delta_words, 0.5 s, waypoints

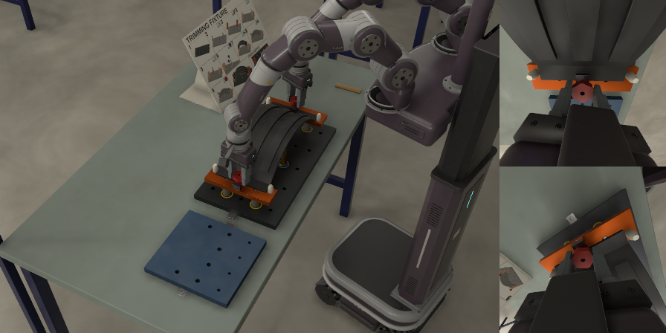R 156 1197 1568, 0 100 0, 66 0 -75, 36. L -32 1197 1202, 1 100 1, 80 0 -60, 39. Base. Camera 1320, 0 69 72, 100 0 0

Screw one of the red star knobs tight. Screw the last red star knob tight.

R right 0 cw 3 open 14 L away 1 cw 3 open 11 B500500500
